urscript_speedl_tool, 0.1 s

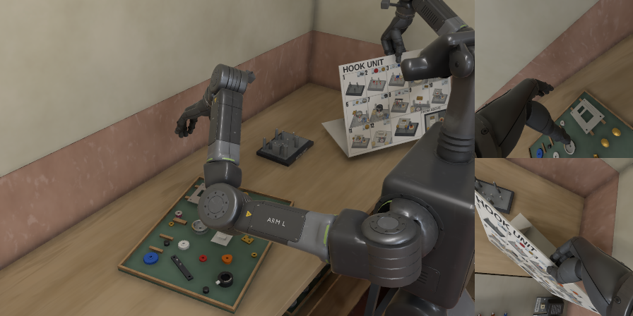R 516 540 1399, 24 87 -43, -42 49 77, 0, tips 17 40 124, 22 53 125, 3 51 125, -12 48 121, -28 49 109. L -96 613 1033, 0 100 0, 78 0 -63, 96, tips 15 12 123, 21 -106 124, 4 -106 125, -13 -107 122, -28 -104 102. Base. Camera 845, -1 55 84, 100 1 0

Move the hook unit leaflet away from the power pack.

speedl(in_tool([-0.009, 0.006, -0.002, 0.00, 0.17, 0.29]), a=5) # right
rq_move(255) # right
set_thumb([0.000, 0.000, 0.000]) # right
set_index([0.000, 0.000, 0.000]) # right
set_middle([0.000, 0.000, 0.000]) # right
set_ring([0.000, 0.000, 0.000]) # right
set_little([0.000, 0.000, 0.000]) # right
speedl(in_tool([0.000, 0.000, 0.000, 0.00, 0.00, 0.00]), a=5) # left
rq_move(0) # left
set_thumb([0.000, 0.000, 0.000]) # left
set_index([0.000, 0.000, 0.000]) # left
set_middle([0.000, 0.000, 0.000]) # left
set_ring([0.000, 0.000, 0.000]) # left
set_little([0.000, 0.000, 0.000]) # left
set_base([0.000, 0.000, 0.00])
